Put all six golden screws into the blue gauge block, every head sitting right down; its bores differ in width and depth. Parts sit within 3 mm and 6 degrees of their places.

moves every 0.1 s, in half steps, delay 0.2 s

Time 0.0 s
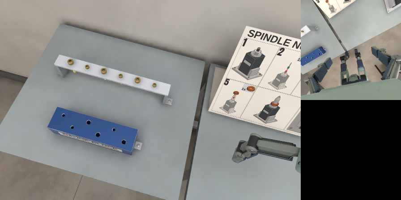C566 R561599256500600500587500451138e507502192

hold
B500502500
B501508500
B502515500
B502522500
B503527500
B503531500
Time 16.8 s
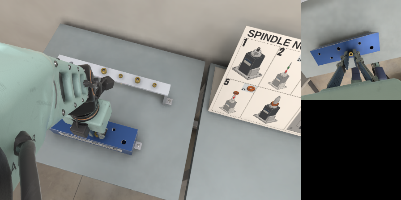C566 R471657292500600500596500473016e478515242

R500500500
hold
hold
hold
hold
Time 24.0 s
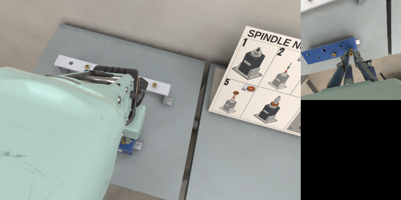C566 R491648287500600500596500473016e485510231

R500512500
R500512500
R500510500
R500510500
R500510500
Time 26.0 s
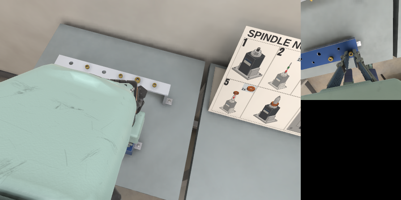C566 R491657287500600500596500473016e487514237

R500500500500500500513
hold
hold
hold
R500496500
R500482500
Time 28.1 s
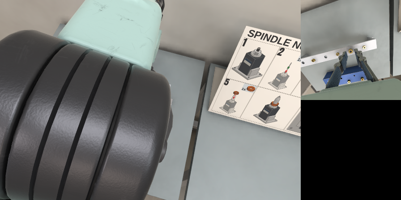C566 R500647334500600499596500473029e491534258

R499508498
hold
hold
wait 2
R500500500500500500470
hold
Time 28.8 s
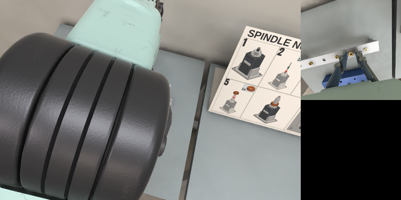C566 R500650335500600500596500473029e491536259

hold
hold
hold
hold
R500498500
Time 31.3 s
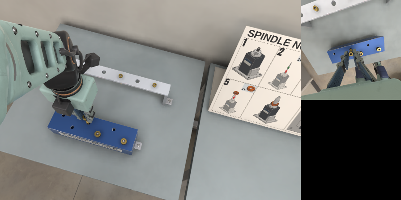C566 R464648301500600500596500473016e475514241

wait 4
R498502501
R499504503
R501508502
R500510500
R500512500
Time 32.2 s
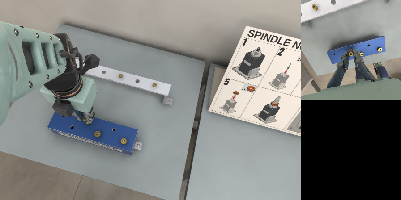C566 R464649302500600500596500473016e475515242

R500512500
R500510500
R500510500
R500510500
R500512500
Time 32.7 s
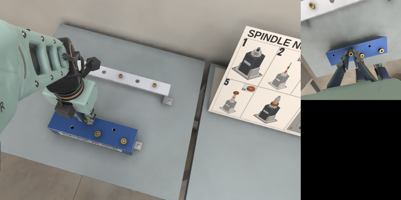C566 R464652302500600500596500473016e475516244

R500512500
R500510500
R500510500
R500510500
R500512500
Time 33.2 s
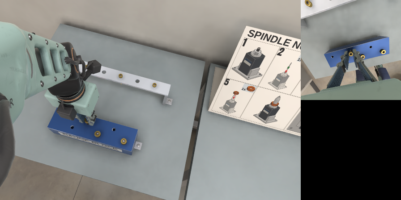C566 R464655302500600500596500473016e475517246

R500510500
R500510500
R500512500
R500500500
hold
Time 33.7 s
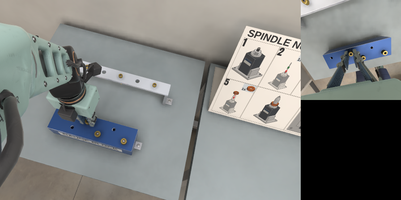C566 R464657302500600500596500473016e475519247

hold
hold
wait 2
R500500500500500500513
hold
hold
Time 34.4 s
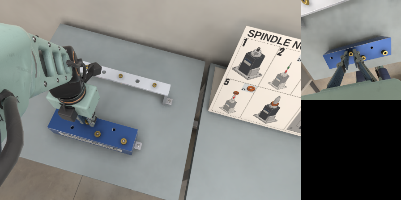C566 R464657302500600500596500473016e475519247

hold
R500496500
R500484500
R501466502
R508446512
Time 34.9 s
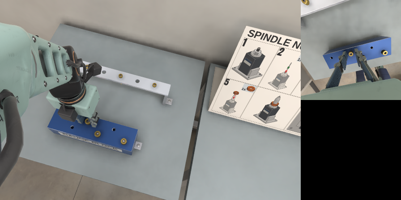C566 R464657302500600500596500473029e475518247

R518438530
R533452554
R546474573
R554492585
R556500587
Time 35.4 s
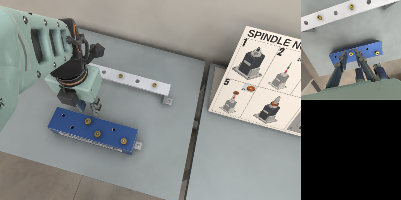C566 R467644308500600500596500473029e476515243

R551502582
R547502577
R542508568
R534518552
R521528531
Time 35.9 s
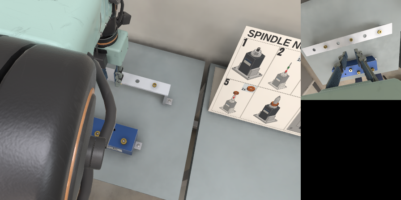C566 R481643331500600499596500473029e483528255

R508532512
R501524504
R500516500
hold
hold
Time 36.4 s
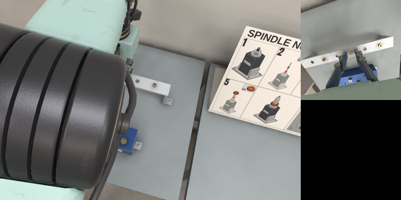C566 R486649339500600500596500473029e485537262

hold
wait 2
R498500501500500500470
hold
R500500500
hold
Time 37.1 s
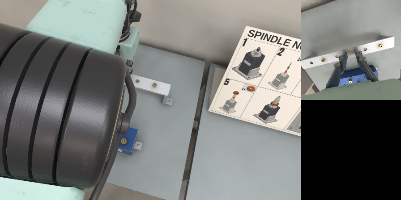C566 R486650338500600500596500473029e485537262

hold
hold
R500498500
R500492500
R500482500
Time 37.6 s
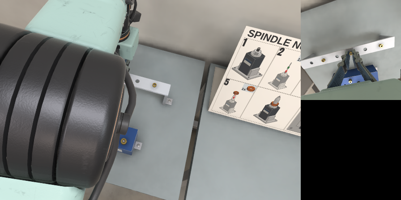C566 R486650338500600500596500473011e485537262

R500466500
R500454500
R500448500
R500450494
R498456469
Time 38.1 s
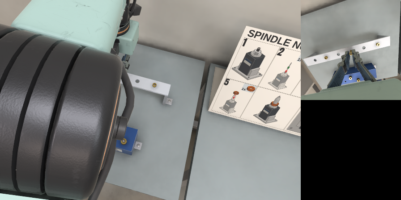C566 R486643339500600500596500473011e484534260

R496466442
R492482420
R491498410
R492506406
R492506406
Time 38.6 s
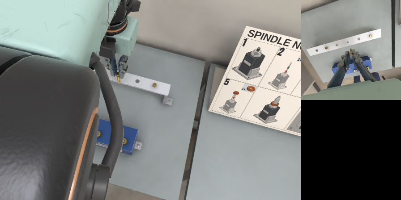C566 R485633327500600501596500473011e483522249

R493508410
R492512418
R494522437
R497532454
R498536475
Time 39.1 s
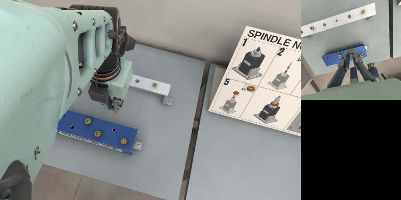C566 R483636303500600501596500473011e480510234

R499534492e513510515
R500524500
R500514500
hold
hold
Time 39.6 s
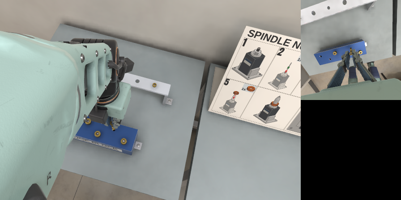C566 R483644296500600500596500474011e482511234

hold
R501500502
hold
hold
hold
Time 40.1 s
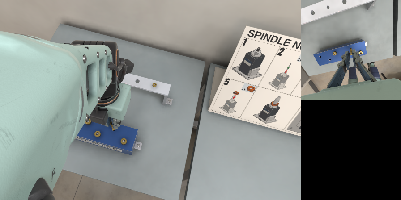C566 R483645296500600500596500473011e482511235

R500502500
R503504501
R503506501
R500508500
R500510500
R500512500
R500512500
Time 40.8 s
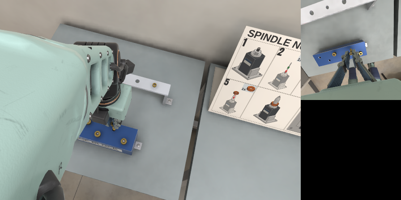C566 R483646297500600500596500473011e482512236

R500512500
R500510500
R500510500
R500510500
R500512500
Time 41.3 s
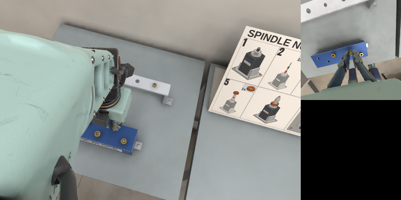C566 R483649296500600500596500473011e483513238

R500512500
R500512500
R501510502
R501510502
R500500500
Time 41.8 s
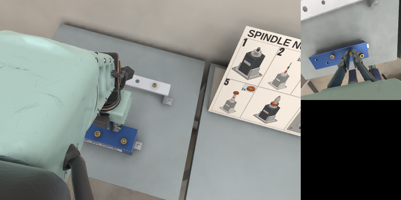C566 R483652296500600500596500474011e483515240

hold
hold
hold
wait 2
R500490500
R500476500
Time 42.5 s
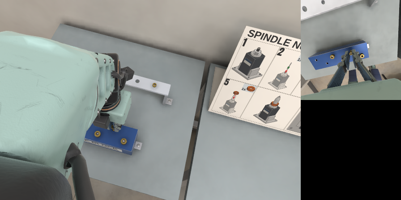C566 R483652296500600500596500473011e483515240

R500460500
R496450499
R471452501
R442460503
R417478505
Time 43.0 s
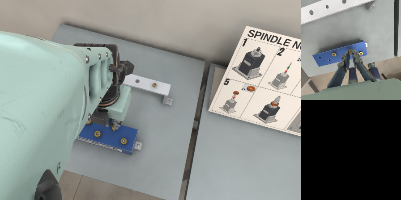C566 R483645296500600500596500473011e482511235

R405494505
R408502503
R421504503
R444514502
R465524501
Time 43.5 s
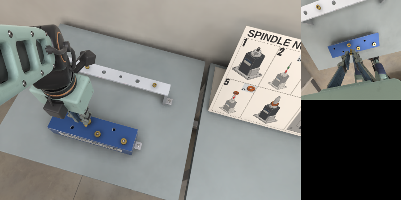C566 R461639297501600500596499473011e472509234

R484522501
R496516501
R500508500
hold
hold
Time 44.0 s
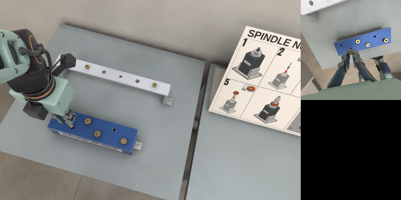C566 R452644298500600500596500473011e469511238

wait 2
R500502500
R500504500
R499508498
R497510499
R498510501
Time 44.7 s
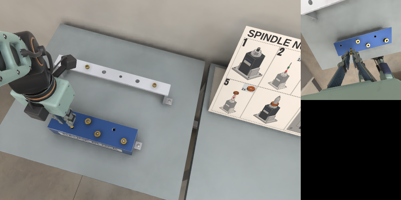C566 R452645298500600500596500473011e469511238

R501510502
R500512500
R500512500
R500510500
R500510500
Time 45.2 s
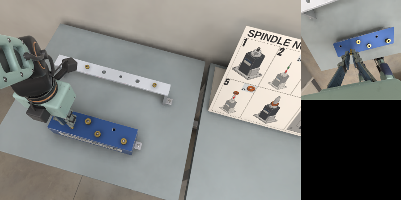C566 R452647297500600500596500474011e469513240

R502512499
R502512499
R500510500
R500510500
R500510500
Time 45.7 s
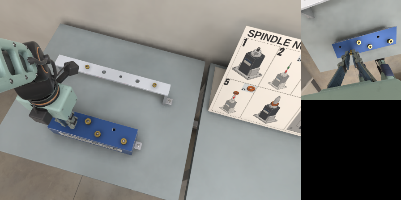C566 R452651297500600500596500473011e469514242

R500510500
R500512500
R500512500
R500510500
R500510500
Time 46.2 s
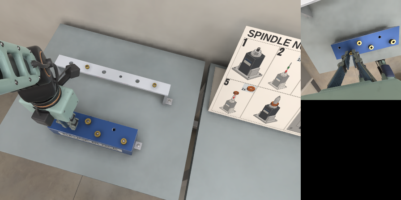C566 R452654297500600500596500473011e469515244

R500512500
R500512500
R500510500
R500510500
R500512500
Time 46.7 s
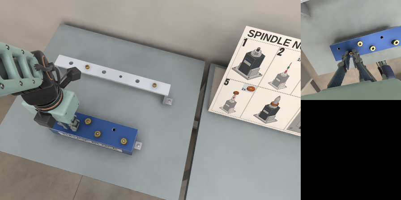C566 R452657297500600500596500474011e469517246

R500500500
hold
hold
hold
hold
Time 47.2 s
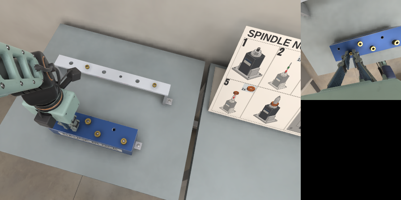C566 R452657298500600500596500474011e469517246

hold
R500500500500500500519
hold
hold
hold
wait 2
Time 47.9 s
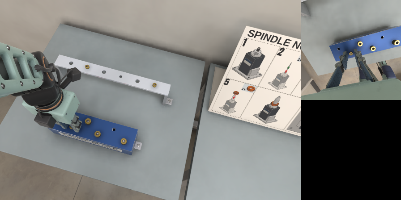C566 R452657297500600500596500473030e469517246

R500496500
R502482499
R505464503
R516444509
R534436518
R561454532
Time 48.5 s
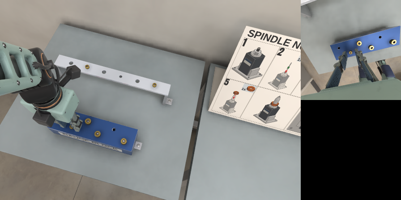C566 R453653298500600500596500473030e469515244

R585478545
R593494551
R593498551
R592500549
R595502551
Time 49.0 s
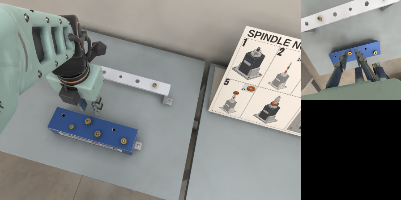C566 R470643307500600500596500474030e477515242

R593502551
R592500549
R590500548
R585502545
R573508541
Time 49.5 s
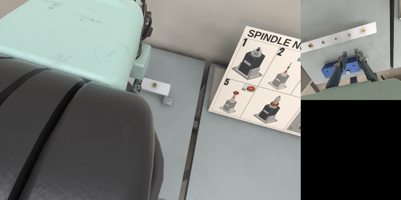C566 R495643321500600499596500474030e489524249

R557516532
R534528518
R516532509
R505526503
R500516500
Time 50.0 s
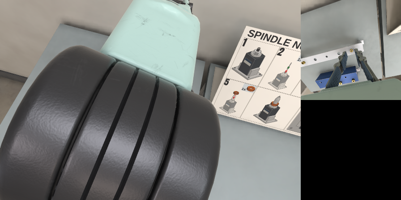C566 R513646331499600499596500473030e497534255

hold
hold
hold
hold
hold
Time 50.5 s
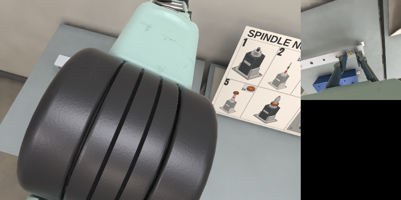C566 R513650331500600500596500473030e497536256

R500500500500500500470
hold
hold
hold
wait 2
R500496500
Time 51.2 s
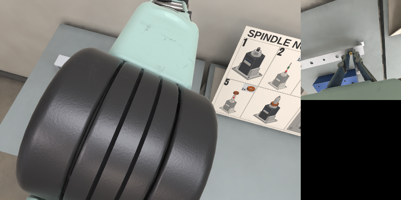C566 R513650331500600500596500473012e497536256

R500484500
R500468500
R500450500
R491442497
R465448489
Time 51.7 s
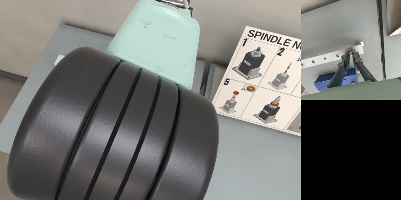C566 R513647331500600500596500473011e497535255

R436464479
R414482470
R404498467
R400504466e466470480
R400504466
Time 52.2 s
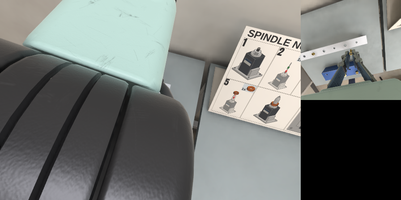C566 R501635327500600501596500473011e490524249

R400502466
R400504466
R402504465
R402504465
R403504467
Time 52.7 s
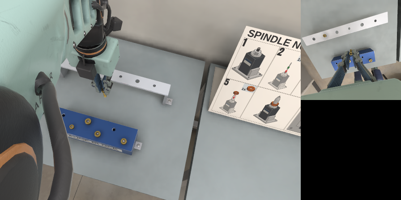C566 R473637317501600500596500473011e479517244

R410508469
R424516475
R442528479
R466536488
R488536496
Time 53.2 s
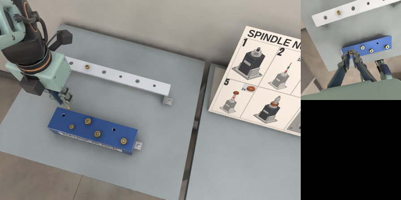C566 R449639308501600500596499473011e468514242

R498526501
R500518500
hold
hold
hold
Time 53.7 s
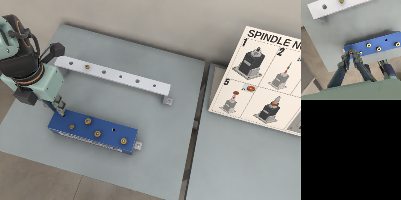C566 R444647307500600500596500473011e466517246

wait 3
R502502499
R503506501
R503510501
R500510500
R500510500
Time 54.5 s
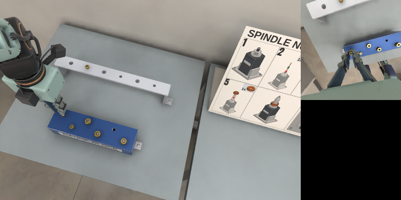C566 R445648307500600500596500473011e466517246

R500512500
R500512500
R500510500
R502510499
R502512499
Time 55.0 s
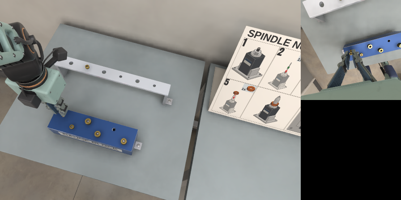C566 R444651307500600500596500473011e466518248

R502512499
R500512500
R500512500
R502512499
R502510499
